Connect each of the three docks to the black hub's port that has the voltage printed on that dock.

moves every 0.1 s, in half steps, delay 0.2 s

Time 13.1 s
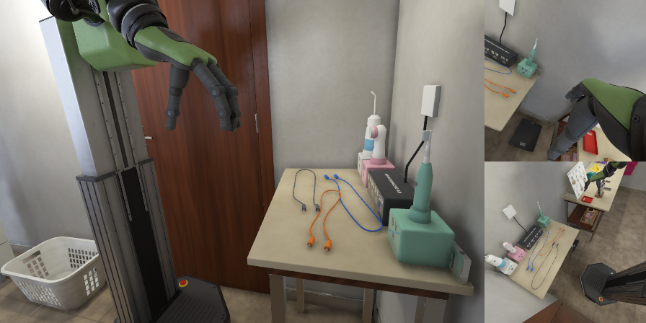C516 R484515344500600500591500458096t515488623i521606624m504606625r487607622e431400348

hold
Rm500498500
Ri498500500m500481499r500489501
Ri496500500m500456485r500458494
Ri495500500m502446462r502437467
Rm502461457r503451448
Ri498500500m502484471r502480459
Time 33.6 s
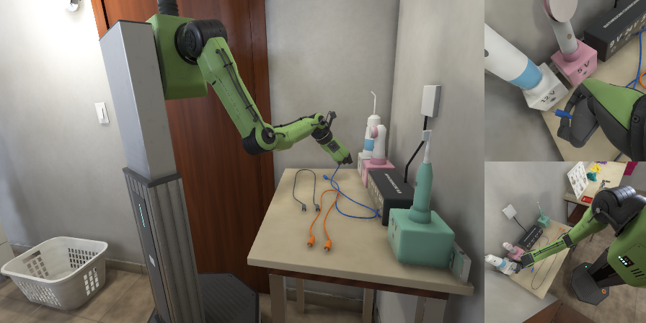C516 R600581496542561567541552425002t518534606i518557608m507544566r490542558e510542438

R494498506508514506500
R493498510511524513500
R493502512513534519500
R495512514511544527500
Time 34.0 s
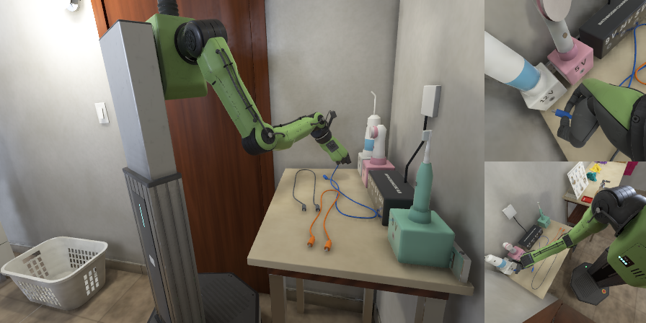C516 R600581497545560566534557425002t518534606i518557608m507544566r490542558e510542439

R499522514508550531500
R505534510504542528500
R510540505499530522500
R508534500499516514500t500501500i501496498r500500501
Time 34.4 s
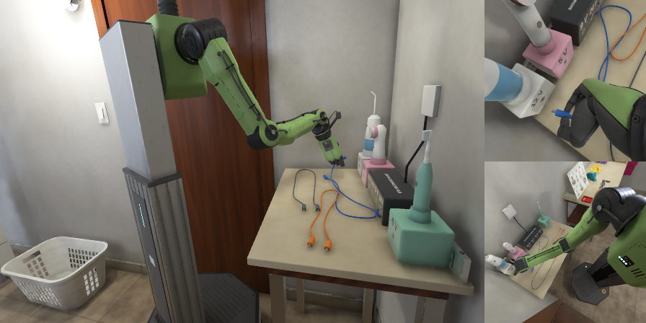C516 R600585499553566553493566425002t518534606i518557608m507544566r490542558e516540452

R506524498498506506500
R504512498
R502502500500500500500
hold
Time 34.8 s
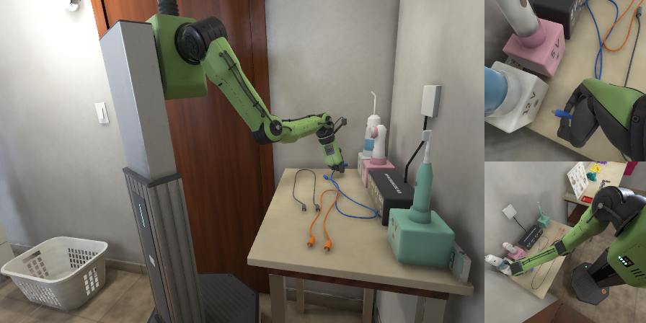C516 R601591499552570548483564425002t518534607i519557608m507544566r490542559e519538456

hold
R508500498498510508500
R516498499495518514500
R522498499495514512500
R522502493496506506500
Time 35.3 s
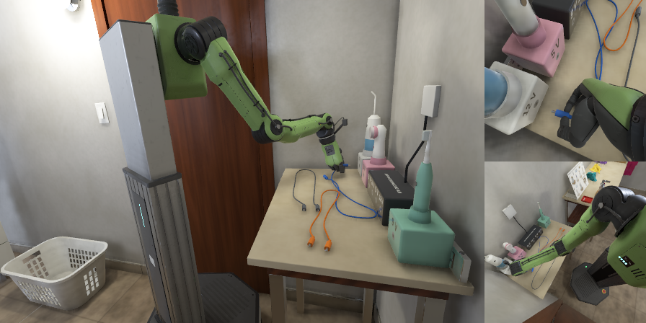C516 R602591499552572546479563425002t518533607i519557608m507544566r490542559e520537457

R521500491
R518498493
R512500495498500500500
R508500496
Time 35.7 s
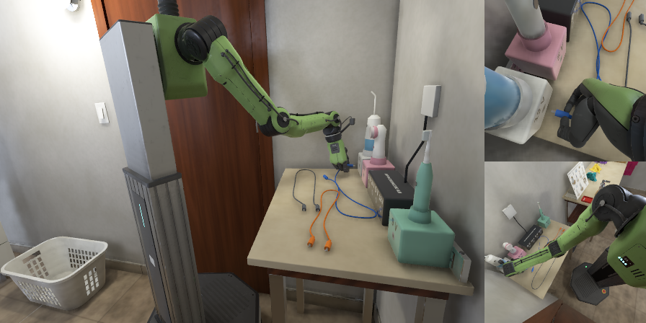C516 R606591498551576541471560425002t518533607i519557608m507544566r490542559e526532462

hold
R502500500
R500500500
hold
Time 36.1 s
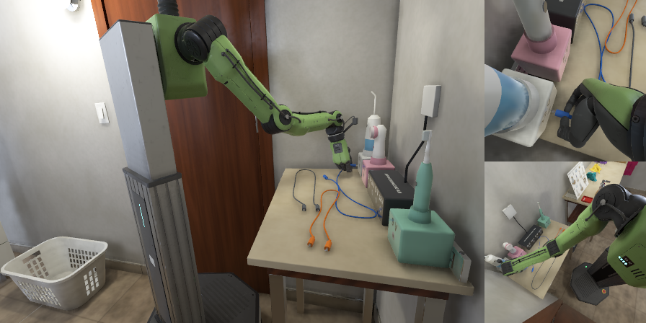C516 R609591497551576540471559425002t518533607i519557608m507544566r490542559e528531462

hold
R502500500
R504498498
R506498498
R506500498
R506500498
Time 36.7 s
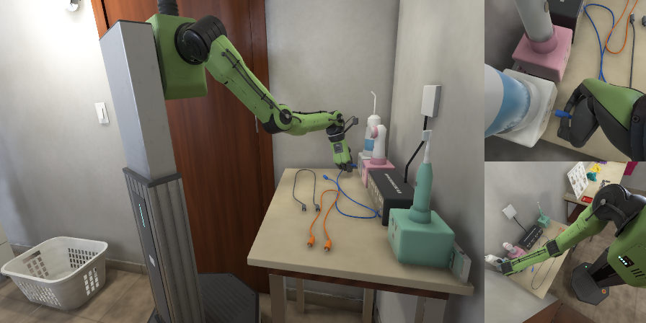C516 R609591497551576540471559425002t518533607i519557608m507544566r490542559e528530462

R506498498
hold
hold
Rt500502499i500496498
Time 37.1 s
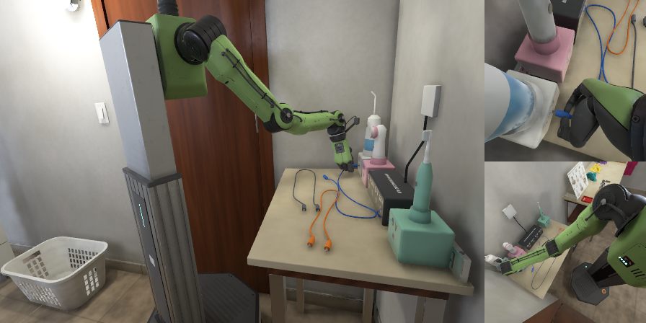C516 R610591496551576540471559425002t517534607i519557608m507544566r490542559e529529463

Rt501503498i501495497m500500499r500500499
Rt501505497i502493496m500500498r500500498
R502502500500498500500t501510495i502489494m500500499r500500499
Rt502515492i503485491m500500499r500500499
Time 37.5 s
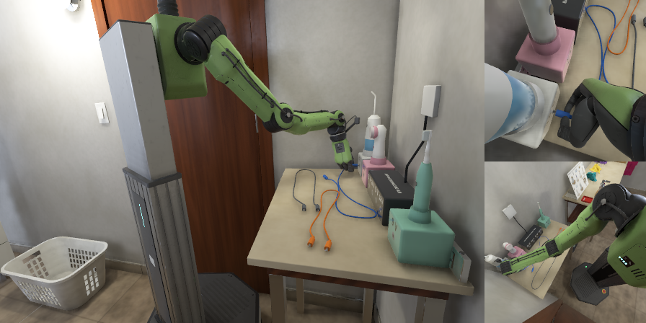C516 R610591496551576540471559425002t517534606i519557608m507544566r490542559e529529463

R506500498m500501499r500501499
R508500498t502516492i503484490m500501498
R510500499500498498500r500501499
R510498499
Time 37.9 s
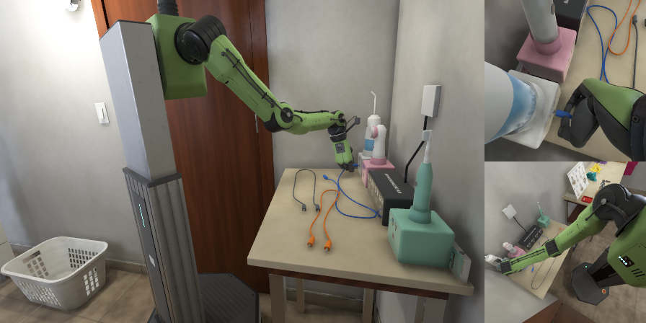C516 R611591496551576540471559424001t517535606i519556608m507545564r490543557e530529463

R512498499
R514498499
hold
hold
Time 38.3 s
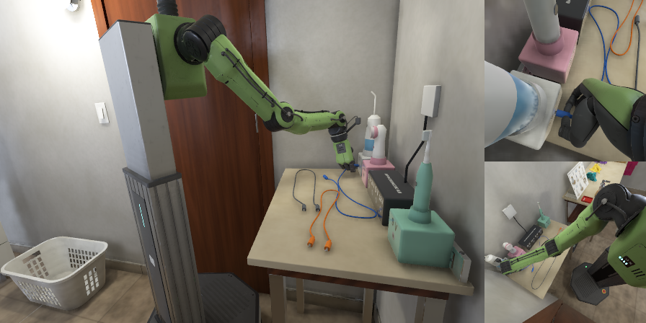C516 R612591496551576540472559424001t516535606i519556608m507545563r490543556e530529463

hold
R510496499t504516491i503482488r500500499
R512496499t504517490i503481487
R514494499500500500500t504518490
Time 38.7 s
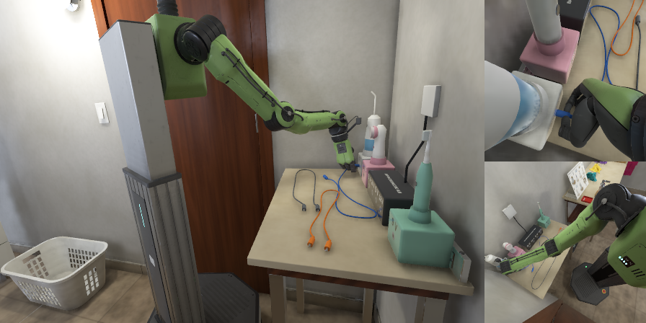C516 R612591496551576540472559424001t516535606i519556608m507545563r490543556e530528463

R516494499
hold
hold
R510496499t504513493i503485491
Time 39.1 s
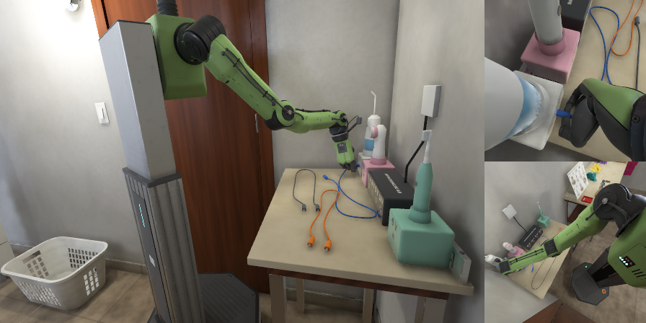C516 R612591496551576540472558424000t516535606i519557608m507545563r490543555e531528464

R506498500t501505498i501494497
R502500500500500500500t500499500i500501500
R500500502t500498500i500502500
R498502502t500497500i500503500
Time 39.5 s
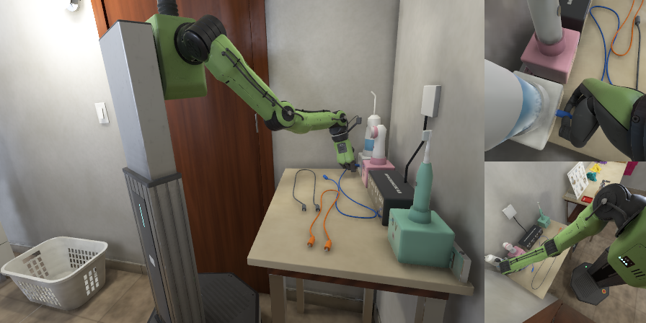C516 R612591495551576540472559424001t516535606i518557608m507545563r490543555e531528463

R496500502500500502500t500496500i500504500
R490496499498500504500t500491501i499510499m500499505r500498504
R486490499498500504500t501494501i499508499m500500506r500497506
R480484497496496502500t501498500m500500506r500498508
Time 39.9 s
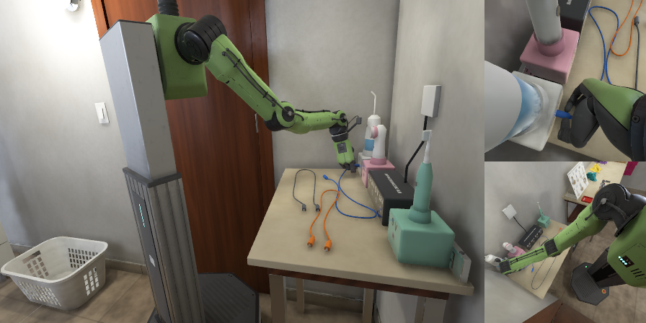C516 R612591495550577540471558424008t516530606i518561609m507545563r490543556e531528463

R474480497496492502500i499501500m500500506
R472478496498484496500m500499505r500500504
R472478498501472486500t501500500
R470478500503458476500
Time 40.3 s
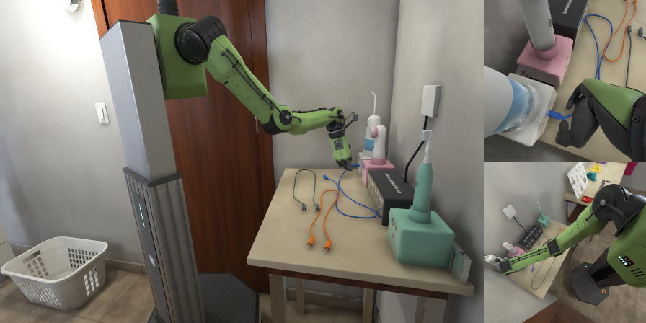C516 R607587495548578540474556421015t517526607i517568608m507544572r490540564e528531461

R466478504502444468500i500499500r500500501
R462480508500434462500
R461484514496430462500
R463488518488428463500
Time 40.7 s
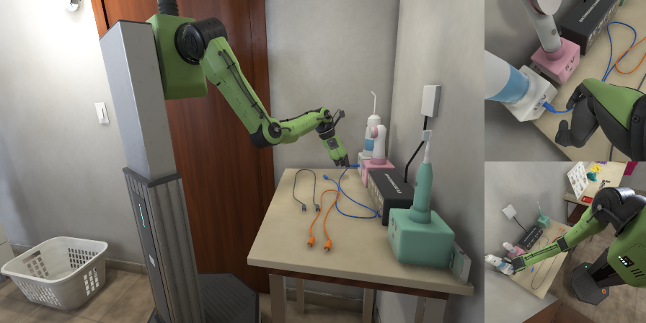C516 R600582496545569557514558419015t517526607i517568608m507544574r490540566e517539449

R465492520482430463500
R467500518482438467500
R471504518481450473500
R477506517485464481500
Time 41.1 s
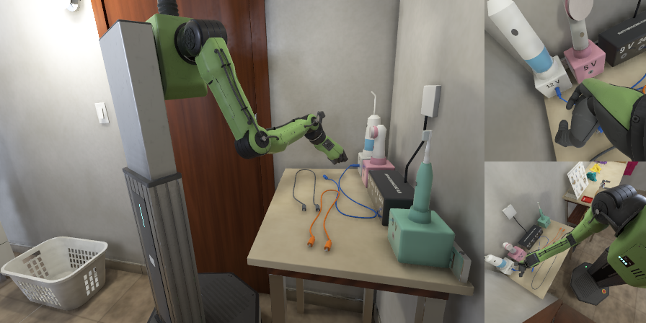C516 R592580500529565570567539437014t517526607i517567608m507544574r490540566e505544435

R483506513491478489500
R490504507496490496500
R496502504500496498500
hold
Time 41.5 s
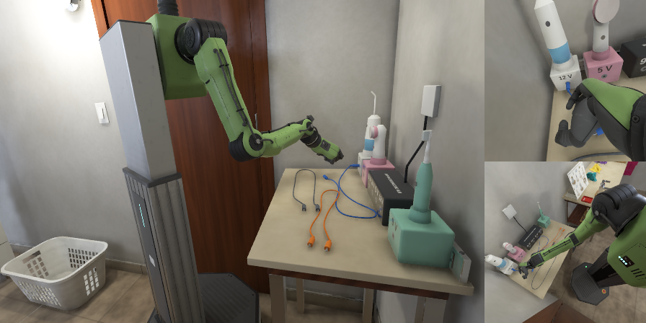C516 R587581503520569570584524452014t517526607i517567608m507544574r490540566e500545432

hold
hold
B492500498
B479500494
R496496496500500500500 B464500489
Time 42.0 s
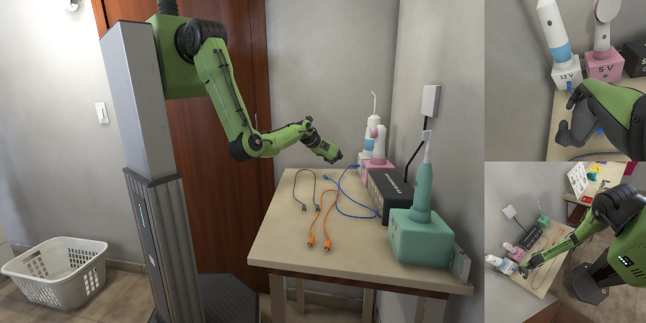C516 R587581503520568570585524453014t517526607i517567608m507544574r490540566e500545432

B452501486
B444501483
B441501484
B443501485
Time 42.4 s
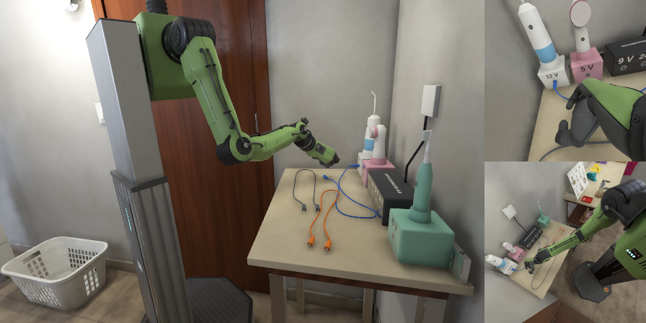C516 R577581490521569569583524450014t517526607i517567608m507544574r490540566e488545421

B449501486
B459500489
B471500492
B485500495
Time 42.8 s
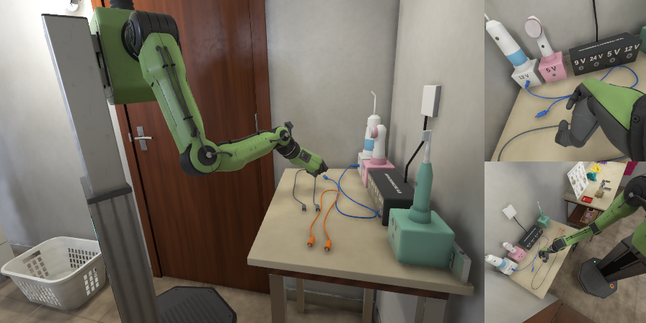C516 R559581467525568568581524446014t517526607i517567608m507544574r490540566e467545403

hold
hold
hold
hold
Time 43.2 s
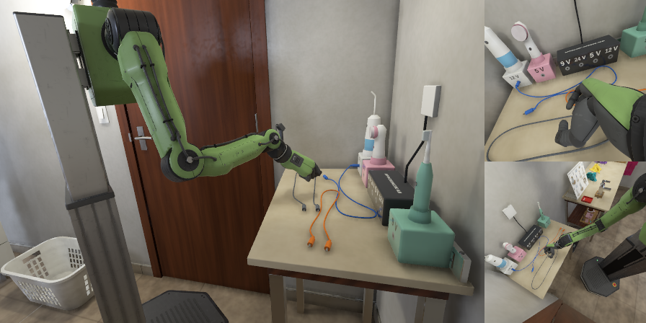C516 R552581459526568568580524445014t517526607i517567608m507544574r490540566e460545397

hold
hold
hold
R512496510496494494500
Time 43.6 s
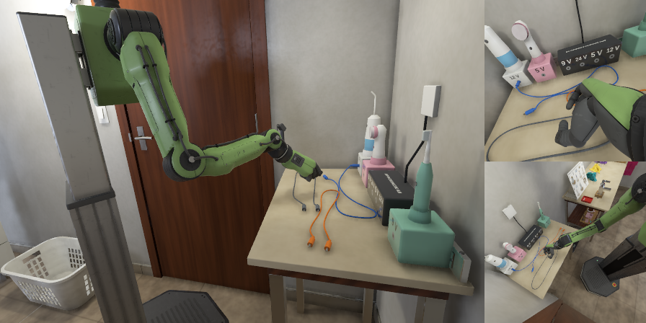C516 R553581460526569568580524445014t517526607i517567608m507544574r490540566e460545397

R523492517490484488500
R535490527481472479500
R547492536473460469500
R560500546461452461500
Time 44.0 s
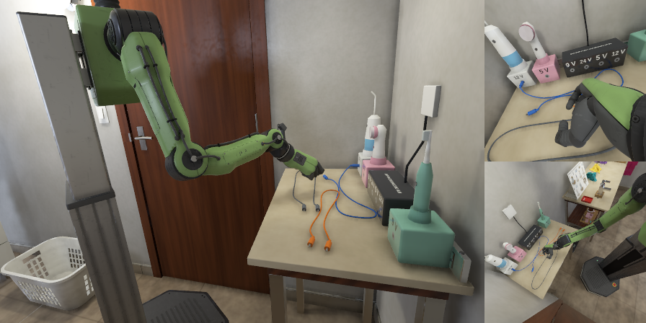C516 R555580462525570567584519449014t517526607i517567608m507544574r490540566e462545399

R566510552452448458500
R564522548455456464500
R554532540461466475500
R533534527474482491500
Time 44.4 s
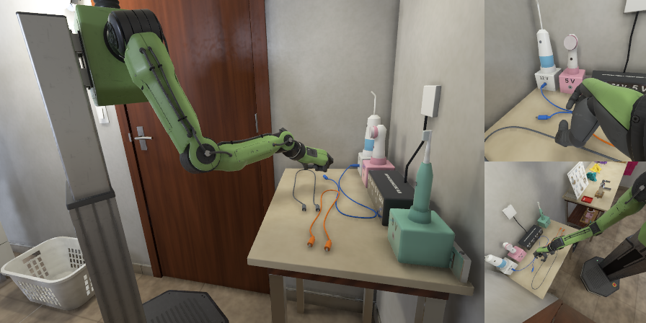C516 R567581471524580554597484480014t517526607i517567608m507544574r490540566e470543409

R516530511488494500500
R506518502496500502500
hold
hold
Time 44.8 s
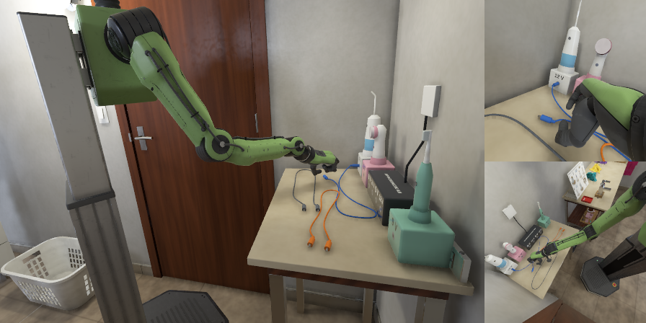C516 R575588476525588541596473500014t517526607i517567608m507544574r490540566e477540419

hold
R504506512500502504500
R509512524498502510500
R515520533497506520500
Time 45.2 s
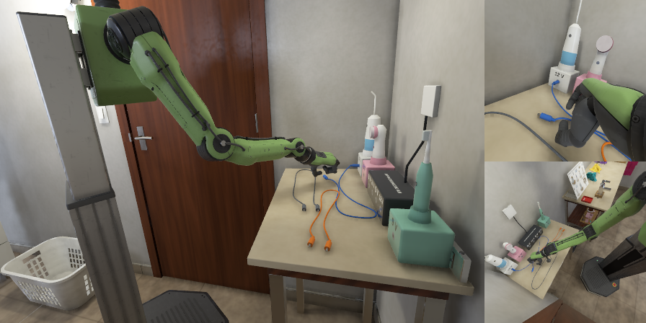C516 R576589476524588541596474500014t517526607i517567608m507544574r490540566e478540419

R515526537495508526500
R511526532497506522500
R507526520497502514500
R504522512498502508500
